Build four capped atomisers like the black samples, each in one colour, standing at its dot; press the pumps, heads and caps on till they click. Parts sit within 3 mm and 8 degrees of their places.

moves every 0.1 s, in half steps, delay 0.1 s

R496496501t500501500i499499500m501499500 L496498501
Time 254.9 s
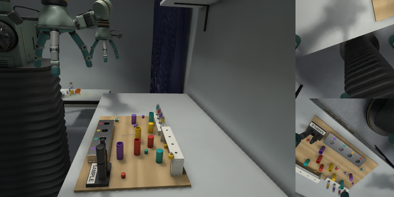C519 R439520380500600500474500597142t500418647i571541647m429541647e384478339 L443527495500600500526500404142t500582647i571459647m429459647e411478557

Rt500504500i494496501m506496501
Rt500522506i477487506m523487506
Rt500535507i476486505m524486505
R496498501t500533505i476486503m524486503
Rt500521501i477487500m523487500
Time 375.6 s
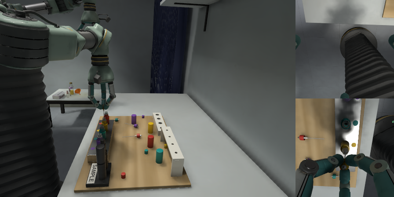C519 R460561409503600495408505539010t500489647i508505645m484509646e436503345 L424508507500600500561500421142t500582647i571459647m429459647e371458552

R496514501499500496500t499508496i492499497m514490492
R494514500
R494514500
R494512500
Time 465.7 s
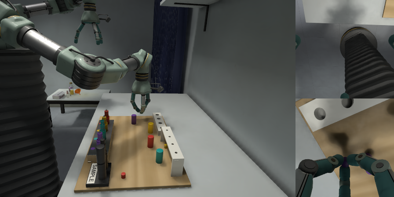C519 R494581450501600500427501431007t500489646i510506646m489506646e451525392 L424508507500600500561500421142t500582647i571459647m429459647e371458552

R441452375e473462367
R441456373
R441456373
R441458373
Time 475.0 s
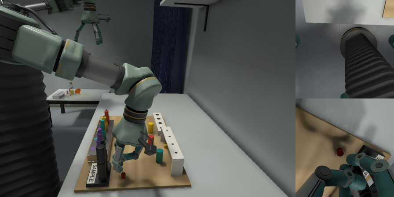C519 R484585357479598498403479491016t500525615i510506646m490506647e433499341 L424508507500600500561500421142t500582647i571459647m429459647e370458552

Rt500500496
Rt500500496
Rt500500496
Rt500500497
hold
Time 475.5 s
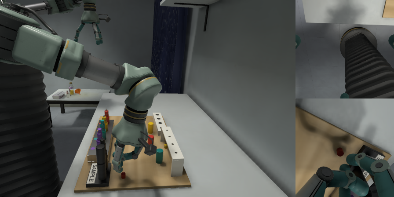C519 R484585357479598498403479491016t500525607i510506646m490506647e433499341 L424508507500600500561500421142t500582647i571459647m429459647e370458552

hold
R496502501
R494510502t500500501
R492522501
R489532500t500500502
R489534500
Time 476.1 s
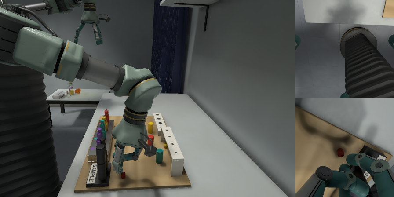C519 R484586357479598498403479491016t500525607i510506646m490506647e433500341 L424508507500600500561500421142t500582647i571459647m429459647e370458552

R491528499t500500502
R493516498t500500502
Rt500500502
Rt500500502
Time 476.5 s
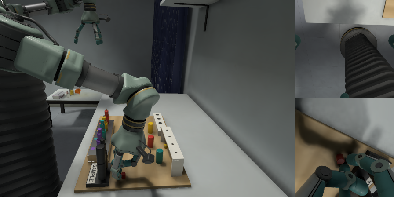C519 R483591357479598498403479491016t500525609i510506646m490506647e433504342 L424508507500600500561500421142t500582647i571459647m429459647e370458552

hold
Rt500500498
hold
R496496501
R499496503
R503496501
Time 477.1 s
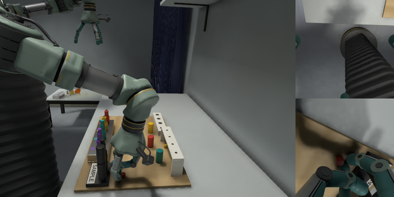C519 R483592357479598498403479491016t500525609i510506646m490506647e433504342 L424508507500600500561500421142t500582647i571459647m429459647e370458552

R511496502t500500501
R518496502t500500502
R522496502t500500502
R523496504
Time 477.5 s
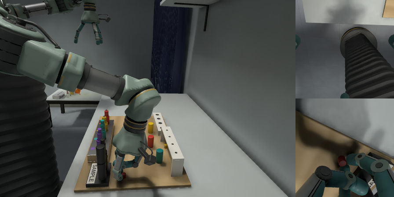C519 R485592357479598498403479491017t500525610i510506646m490506647e434505343 L424508507500600500561500421142t500582647i571459647m429459647e370458552

R519496504
R513496501t500500498
R504490500
R498482501
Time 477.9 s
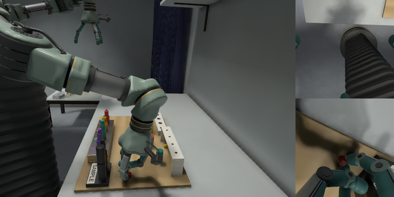C519 R489592358479598498403479491016t500525611i510506646m490506647e435509346 L424508507500600500561500421142t500582647i571459647m429459647e370458552

R497470499
R500462500
R503456501t500500501
R503456503t500500502
